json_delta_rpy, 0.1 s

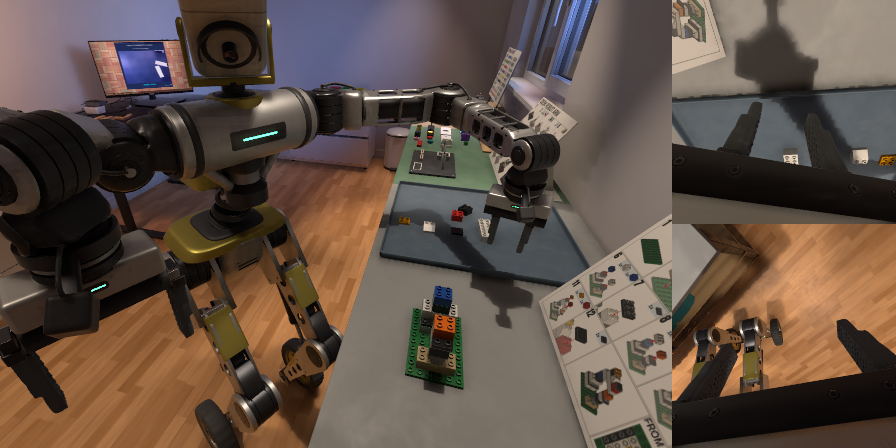R 332 -327 225, 0 0 -100, 0 -100 0, 110. L 478 348 116, -3 13 -99, -98 -20 0, 48. Base. Camera 641 -339 520, -60 61 -51, 71 70 1

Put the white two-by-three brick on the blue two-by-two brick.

{"left": {"position": {"x": -1.9, "y": 23.4, "z": -2.8}, "rotation": {"roll": 0.5, "pitch": -0.1, "yaw": -1.3}}}
